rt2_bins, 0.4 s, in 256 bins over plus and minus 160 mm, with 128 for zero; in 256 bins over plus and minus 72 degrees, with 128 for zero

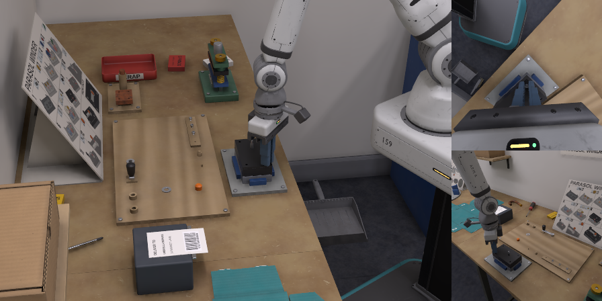R 372 -219 59, 0 1 -100, 92 38 0, 8. Base. Camera 1316 889 1020, -50 -67 -54, -80 60 0

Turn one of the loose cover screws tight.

0 128 128 128 127 128 44 243 128 128 128
